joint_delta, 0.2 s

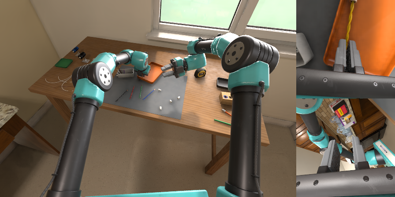R joints 3 52 69 54 85 169, 684 -124 180, -18 96 -23, -28 -27 -92, 26. L joints -9 72 49 153 -38 -3, 859 -13 28, 43 -10 -90, -42 -90 -11, 4. Camera 48 -4 696, 66 -3 -75, -5 -100 0

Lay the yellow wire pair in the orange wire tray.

L500501501499502502511
